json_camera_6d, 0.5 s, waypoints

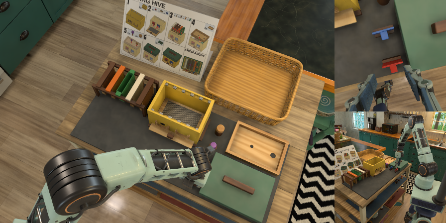R 85 245 1010, 2 39 92, 90 39 -18, 57. Base. Camera 1131, 0 -42 -91
{"arm": {"position": [0.085, 0.245, 1.010], "rotation": [0.431, -0.835, 0.342, 0.902, 0.390, -0.185], "gripper": 0.057}, "base": [0.000, 0.000, 0.000]}

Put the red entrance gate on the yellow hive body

{"arm": {"position": [0.089, 0.252, 1.006], "rotation": [0.432, -0.833, 0.345, 0.902, 0.390, -0.187], "gripper": 0.057}, "base": [0.000, 0.000, 0.000]}
